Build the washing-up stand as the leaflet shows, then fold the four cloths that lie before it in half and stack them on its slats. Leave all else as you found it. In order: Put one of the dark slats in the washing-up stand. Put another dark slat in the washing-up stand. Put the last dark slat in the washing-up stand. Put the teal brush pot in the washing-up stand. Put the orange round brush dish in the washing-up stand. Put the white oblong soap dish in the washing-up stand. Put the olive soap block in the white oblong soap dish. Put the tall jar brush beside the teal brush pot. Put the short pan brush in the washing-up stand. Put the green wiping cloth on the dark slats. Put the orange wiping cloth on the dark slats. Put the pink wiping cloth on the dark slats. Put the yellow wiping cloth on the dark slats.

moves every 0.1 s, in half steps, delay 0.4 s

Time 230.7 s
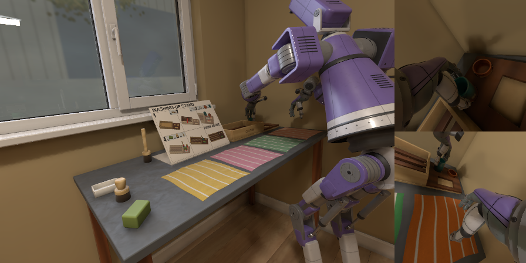C512 R657552557499600500488500599074t515502624i524591625m507591625r490540566e715544500 L601563617500600500511500401067t515494624i524413625m506413625r490459566e575503523

L497448489e470476496
L493446478e459476491
L485456461500500500500e445486480
L481472446e438496467
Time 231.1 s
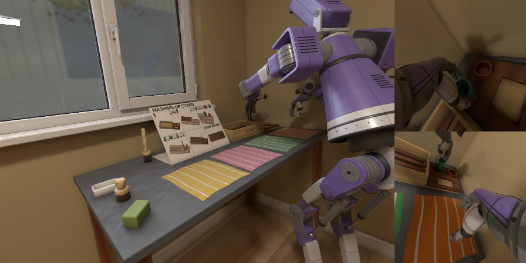C512 R657552557499600500488500599074t515502624i524591625m507591625r490540566e715544500 L601558616500600500511500401067t515494624i524413625m506413625r490459566e574502523

L478482434e434500460
L477486430e436500459
L475488428498498499500e439500455
L475488428e444498454
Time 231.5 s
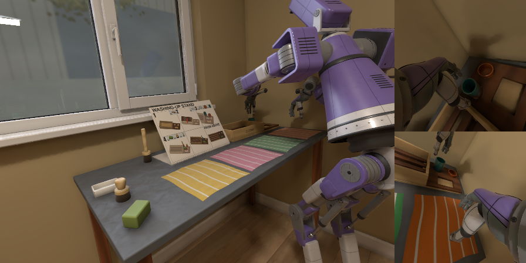C512 R657552557499600500488500599074t515502624i524591625m507591625r490540566e715544500 L599548610500600501512501401067t515494624i524413625m506413625r490459566e565498521

L475488429e448494453
L477488430
L475486428
L475488428498498499500
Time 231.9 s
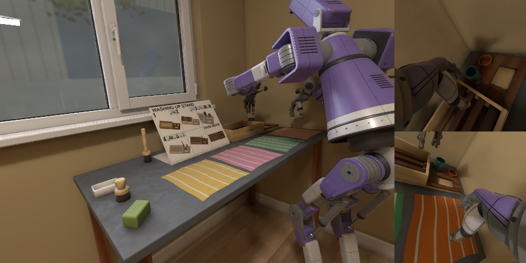C512 R657552557499600500488500599074t515502624i524591625m507591625r490540566e715544500 L594545595500600501512501401067t515494624i524413625m506413625r490459566e551498512

L477488430
L477490430
L475488429
L475488428
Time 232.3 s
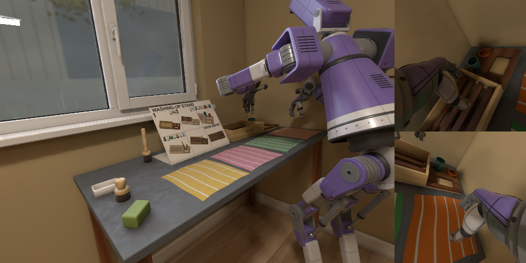C512 R657552557499600500488500599074t515502624i524591625m507591625r490540566e715544500 L588542580500600501513501401067t515494624i524413625m506413625r490459566e540497501

L475488428498498499500e469476443
L476488432e470470441
L482490444
L485492455
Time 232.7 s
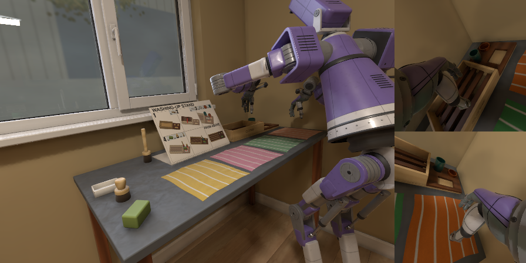C512 R657552557499600500488500599074t515502624i524591625m507591625r490540566e715544500 L583539564500600501513501401067t515494624i524413625m506413625r490459566e532494489

L489494470
L492496482
hold
hold
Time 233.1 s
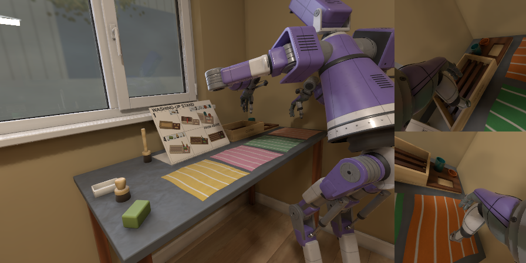C512 R657552557499600500488500599074t515502624i524591625m507591625r490540566e715544500 L579537551500600501514501401067t515494624i524413625m506413625r490459566e525489476

hold
B500501502
L500500500 B498504506
B495509512
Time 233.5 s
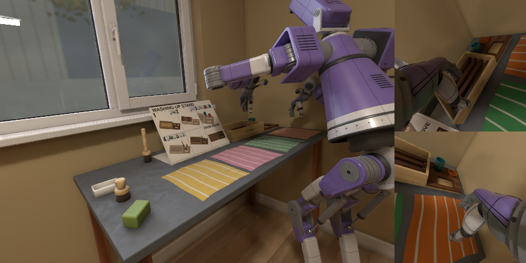C512 R657552557499600500488500599074t515502624i524591625m507591625r490540566e715544500 L577536547500600500514500401067t515494624i524413625m506413625r490459566e524487472

B493515519
B491519526
B489523532
B487527536
B485530540
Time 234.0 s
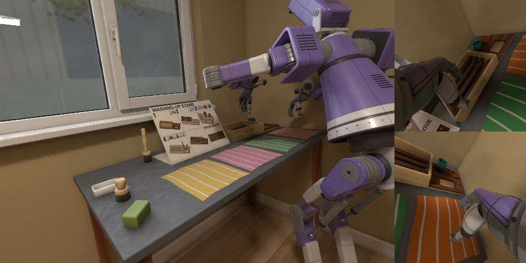C512 R654552556499600500486500599074t515502624i524591625m507591625r490540566e713544500 L574536545500600500516500401067t515494624i524413625m506413625r490459566e522487468

B484532543
B483534546
B482536549
B482536550
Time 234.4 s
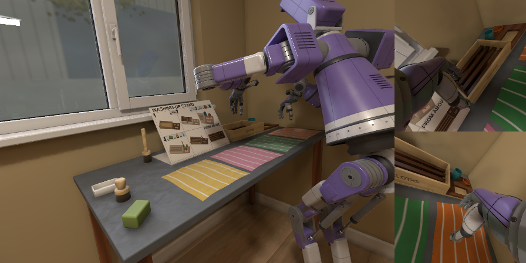C512 R635552550499600500477500597074t515502624i524591625m507591625r490540566e698544499 L556536531500600500525500403067t515494624i524413625m506413625r490459566e511487450

B482536550
B482536549
B483534546
B483533545
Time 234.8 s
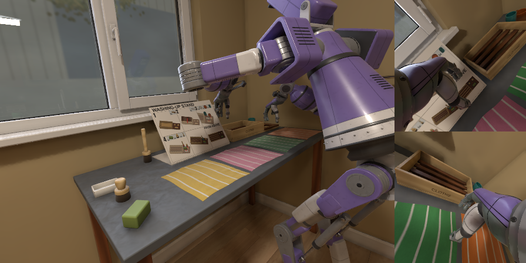C512 R607552537500600500464500593074t515502624i524591625m507591625r490540566e677544496 L532536508500600500538500408067t515494624i524413625m506413625r490459566e499487422

B485530541
B486527538
B489523531
B491519526
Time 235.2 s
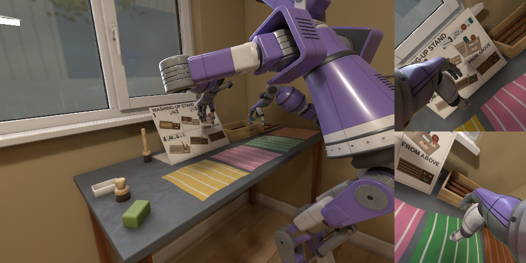C512 R580552519500600500451500587074t515502624i524591625m507591625r490540566e655544489 L510536479500600500551500414067t515494624i524413625m506413625r490459566e490487389

B493515520
B495510514
B498506507
hold
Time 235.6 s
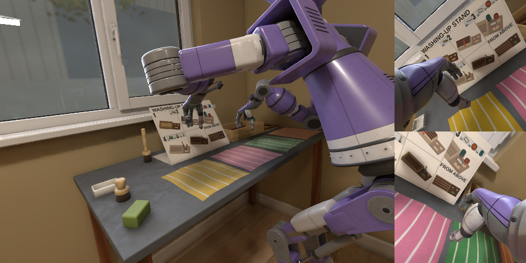C512 R561552502500600500441500581074t515502624i524591625m507591625r490540566e639544481 L496536455500600500561500421067t515494624i524413625m506413625r490459566e486487363

B500504500
B500508500
B500513500
B500517500
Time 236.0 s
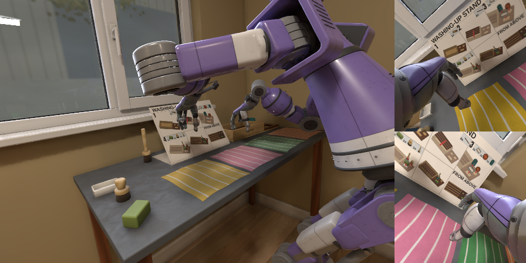C512 R554552495500600500438500578074t515502624i524591625m507591625r490540566e633544478 L491536445500600500564500423067t515494624i524413625m506413625r490459566e486487353

B499521500
B499524500
B500527500
B500530500
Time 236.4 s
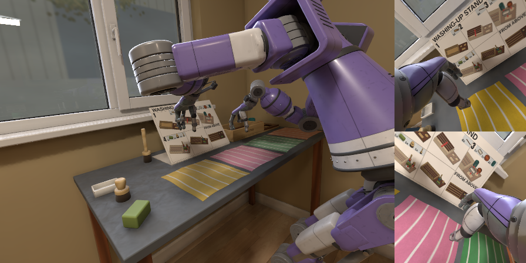C512 R552552494499600500438500578074t515502624i524591625m507591625r490540566e631544476 L489536443500600500564500423067t515494624i524413625m506413625r490459566e483487351

B500533499
B499534499
B499536500
B500538500
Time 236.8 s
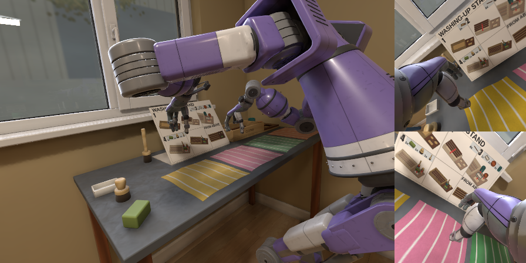C512 R544552487499600500438500578074t515502624i524591625m507591625r490540566e623544469 L481536436500600500564500423067t515494624i524413625m506413625r490459566e476487344

B500538500
B500539500
B499538500
B499537499
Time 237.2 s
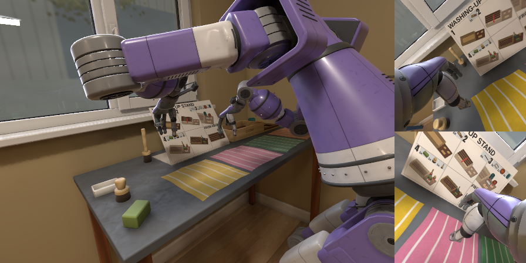C512 R533552477499600500438500578074t515502624i524591625m507591625r490540566e612544459 L470536427500600500564500423067t515494624i524413625m506413625r490459566e464487335

B500536499
B500534500
B500532500
B499529500
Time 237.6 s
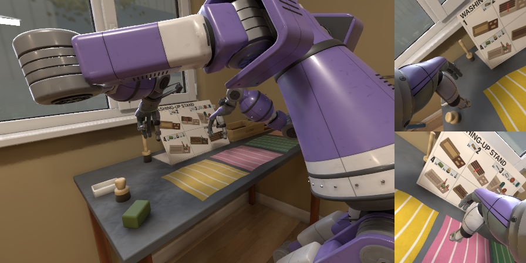C512 R521552466499600500438500578074t515502624i524591625m507591625r490540566e600544448 L458536416500600500564500423067t515494624i524413625m506413625r490459566e452487324

B499526500
B500522500
B500519500
B500515500
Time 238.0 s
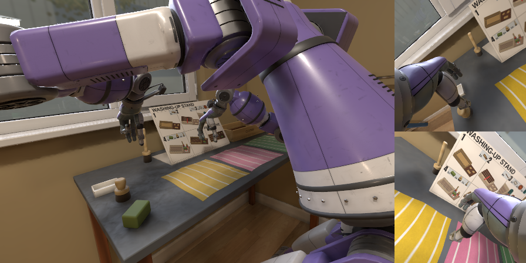C512 R509552457500600500438500578074t515502624i524591625m507591625r490540566e588544439 L446536407500600500564500423067t515494624i524413625m506413625r490459566e440487314

B500511500
B500506500
hold
B500501500
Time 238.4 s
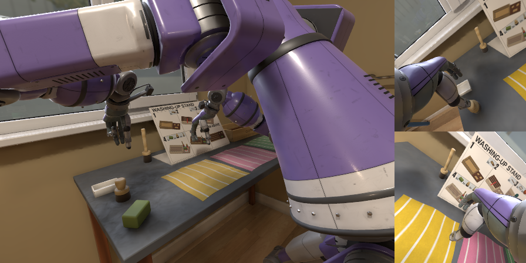C512 R502552450500600500438500578074t515502624i524591625m507591625r490540566e581544432 L439536400500600500564500423067t515494624i524413625m506413625r490459566e433487308

hold
B500503500
B500504500
B500505499
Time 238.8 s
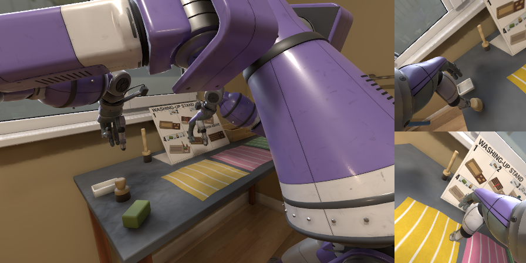C512 R499552448500600500438500578074t515502624i524591625m507591625r490540566e578544430 L436536398500600500564500423067t515494624i524413625m506413625r490459566e430487306

B500505499
B500506500
B500507501
B500507500
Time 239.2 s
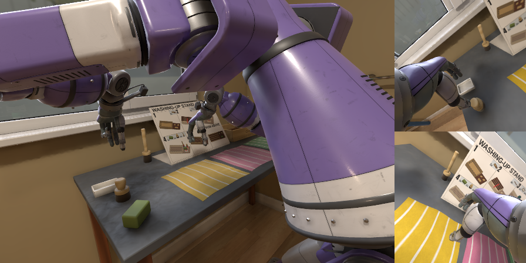C512 R499552447499600500438500578074t515502624i524591625m507591625r490540566e578544429 L436536397500600500564500423067t515494624i524413625m506413625r490459566e430487305

B500508500
B500509500
B500509500
B500509500
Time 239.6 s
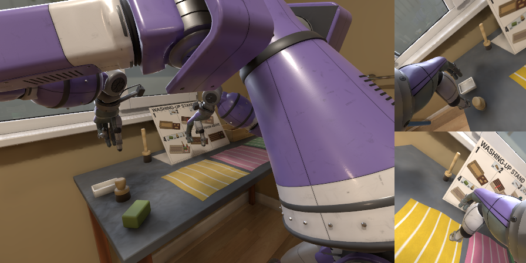C512 R497552446499600500438500578074t515502624i524591625m507591625r490540566e576544428 L434536396500600500564500423067t515494624i524413625m506413625r490459566e428487303

B500510500
B499511500
B499511500
B500510500
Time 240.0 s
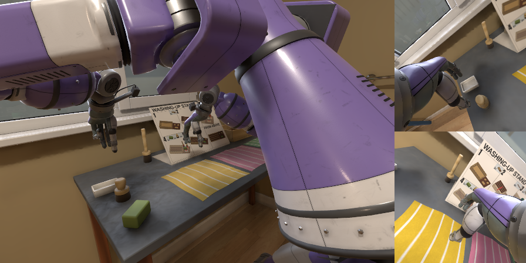C512 R494552443499600500438500578074t515502624i524591625m507591625r490540566e573544425 L431536393500600500564500423067t515494624i524413625m506413625r490459566e425487301

B500511499
B500511499
B500511500
B500510500
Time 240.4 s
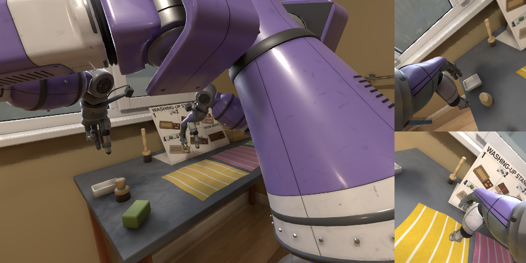C512 R491552440499600500438500578074t515502624i524591625m507591625r490540566e570544422 L428536390500600500564500423067t515494624i524413625m506413625r490459566e422487298

B500510500
B500510500
B500510500
B500509500
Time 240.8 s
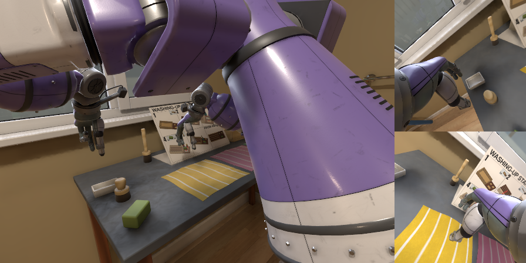C512 R487552437499600500438500578074t515502624i524591625m507591625r490540566e566544419 L424536387500600500564500423067t515494624i524413625m506413625r490459566e418487295

B500508500
B500508500
B500507500
B500506500
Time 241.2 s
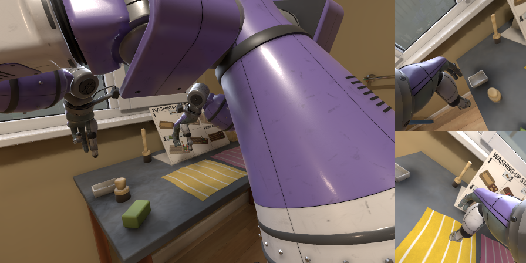C512 R484552435499600500438500578074t515502624i524591625m507591625r490540566e563544416 L421536385500600500564500423067t515494624i524413625m506413625r490459566e415487292

B500506500
B500505500
B500504500
hold
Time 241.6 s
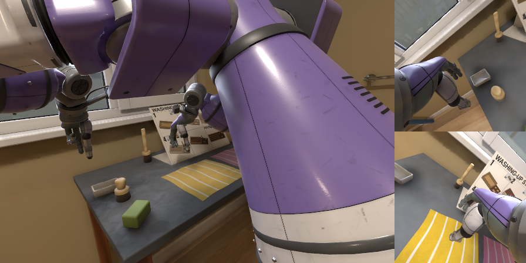C512 R481552432499600500438500578074t515502624i524591625m507591625r490540566e560544414 L418536382500600500564500423067t515494624i524413625m506413625r490459566e412487290

B500502500
hold
hold
hold
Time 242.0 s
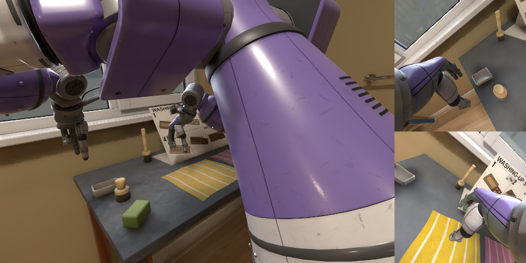C512 R480552431499600500438500578074t515502624i524591625m507591625r490540566e559544413 L416536381500600500564500423067t515494624i524413625m506413625r490459566e410487289

hold
hold
hold
hold
